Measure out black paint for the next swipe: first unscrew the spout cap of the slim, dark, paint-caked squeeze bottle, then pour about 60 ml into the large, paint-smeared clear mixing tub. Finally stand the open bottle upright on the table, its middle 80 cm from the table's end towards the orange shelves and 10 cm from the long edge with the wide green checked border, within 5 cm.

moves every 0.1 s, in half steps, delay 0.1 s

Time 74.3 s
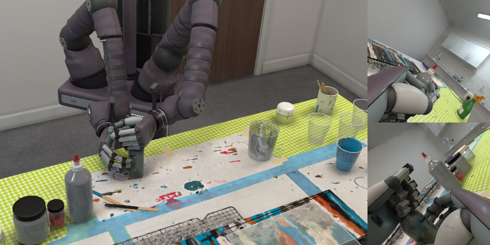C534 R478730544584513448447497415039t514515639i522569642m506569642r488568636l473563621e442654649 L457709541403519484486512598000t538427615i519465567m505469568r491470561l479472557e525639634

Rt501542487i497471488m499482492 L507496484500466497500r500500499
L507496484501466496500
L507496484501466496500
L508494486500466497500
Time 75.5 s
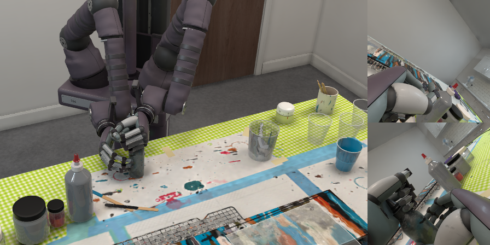C534 R478730544583513446446497416039t515514640i521568641m504568641r488567635l473563621e443654650 L460709532421520441443511581000t538427615i519465567m505469568r491470561l479470560e522637635

Ll498494493
hold
Ll498494493
Rt502544486m500484493r501496499 Lt498499500i501501500l499499498
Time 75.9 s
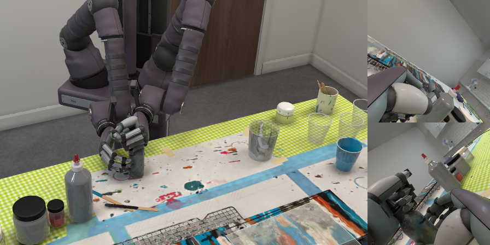C534 R478730544583513446446497416039t514514640i521567641m504568641r488566635l473563621e443654650 L461709531424520438439511578000t538427615i519465567m505469568r491470561l479471559e522637635

Lt498506507i500504513m500501505r500501501
Lt495528522i501496545m500499525r500503516l500502504
Lt487562528i504459570m499468561r498488552l498502531
Lt485574516i506432557m499436562r497451569l493474560
Lt485562500i502442524m499428538r497426551l492427554
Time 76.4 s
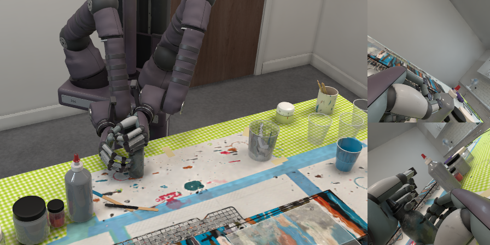C534 R477730544583513446446497416039t515514640i521567641m504568641r488566635l473563621e443654650 L461709531424520438439512578000t536446632i518468601m505470587r492474573l479473564e522636635

Lt488536493i497465501l495420522
Li498484498m500480500r500473502l500455497
Lt497507498m500493500r499484499l502486494
Ll501492496
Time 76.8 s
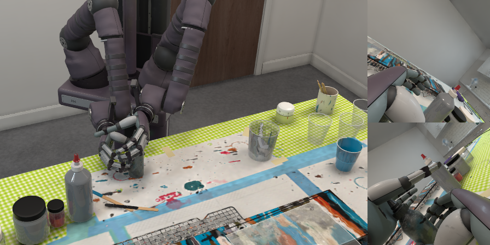C534 R477730544583513446446497416039t515514640i521568641m504568641r488566635l473563621e443654650 L461709531424521438440512579110t517520639i522396641m504395640r488402637l471399623e522636636

Ll500495498
L499496504500502500500t500496501i500505500m500505500r500504500l500504501
L500488511504510493500t499489502i500512500m500512500r500512500l500510502
L504478521511518486500t499486502i500512500m500512500r500511500l500512501
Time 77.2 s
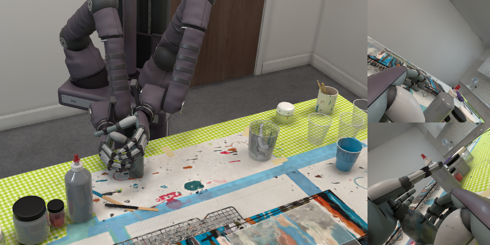C534 R477730544583513446446497416039t515514640i521568641m504567641r488566635l473563621e443654650 L461709531424521439440512579114t516524638i521393640m504392640r487391636l472392620e522636636

L509468528515528479500t500486501i500512500m500512500r500511500l500511500
L513464532518532473500t500489500i500512500m500512500r500511500l500511500
Rt503544486r500497500 L516464532518534470500t500491500i500512500m500512500r500512500l500511500
L517468528515534467500t500489500i500512500m500512500r500512500l500511500
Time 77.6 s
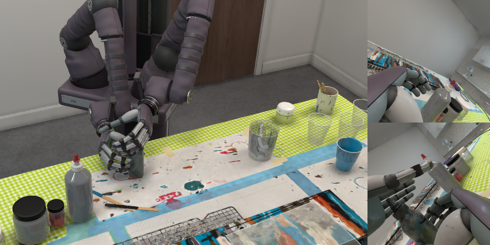C534 R477730544583513446446497416039t515514640i521568641m504568641r488566635l473563621e442654650 L462706536419531451451511587081t515505640i521410640m504409640r488407636l472409621e525633645

L521474521510534467500t500497500i500501500m500501500r500507500l500503500
L521478515505534469500t501483499i499508499m500503499r500506500l500502500
L518480513501536470500t500498500i500504500m500505500l500502500
L516480510497544469500t500499500m500505500
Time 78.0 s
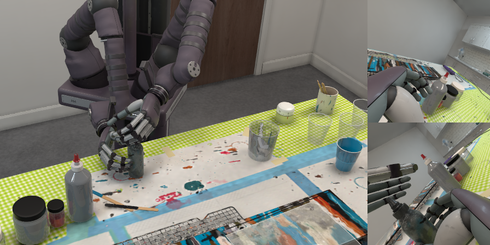C534 R477730544583513446446497416039t516514640i521568641m504567641r488566636l473563621e442654649 L464702540418546467468511594065t515497640i521418640m504417640r488419636l472417621e526630653

L514482508493558462500t500499500i500503500m500501500
L516486507487570456500t501476497i499513498m500505499
L517490506483576449500t500497500i500502500m500502500
L518492504477576444500t500509501i500494501m500500501
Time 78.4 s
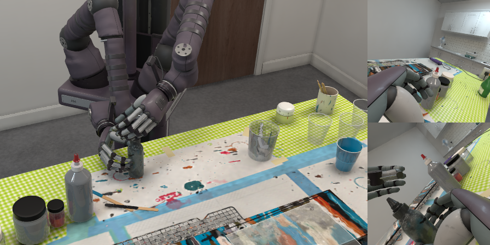C534 R477730544583513446446497416039t516514640i521568641m504567641r488566636l473563621e443654649 L467700542421560486496517598051t515490640i521425640m504421640r488421636l472419621e525630652

L520492503473574439500t499515501
L518490501469570435500t500507500
L518488501469566432500
L517488503469566432500
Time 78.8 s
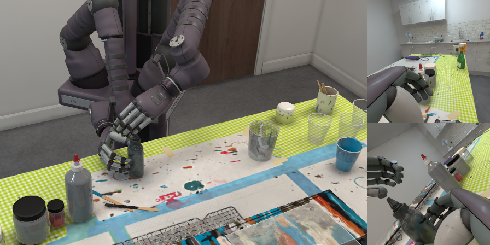C534 R477730544583513446446497416039t516514640i521568641m504567641r488566636l473563621e443654650 L471700544446584508547523585055t515493640i521423641m504423641r488421636l472419621e523632645

L516492504470566434500
L513496504471572441500
L511502506476578451500
L509506506480586463500
